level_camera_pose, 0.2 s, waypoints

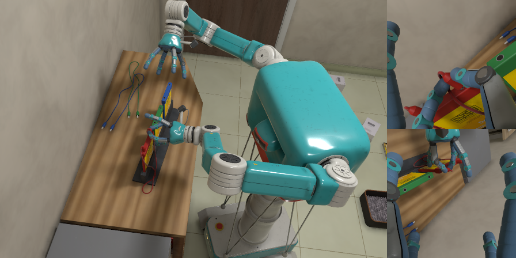R -46 845 936, -15 64 -75, -91 -39 -16, 126, tips 0 -73 123, 72 0 123, 0 72 123, -72 0 123. L -89 996 790, -96 16 22, 23 1 97, 6, tips 0 8 121, 75 0 122, 0 -11 122, -78 0 121. Base. Camera 1196, 5 78 63, 100 -6 0
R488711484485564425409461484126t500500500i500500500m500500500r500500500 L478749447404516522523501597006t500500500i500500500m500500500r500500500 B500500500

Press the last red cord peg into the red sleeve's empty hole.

L478749447404517522523501597000t500486491i508500496m500524484r493500496
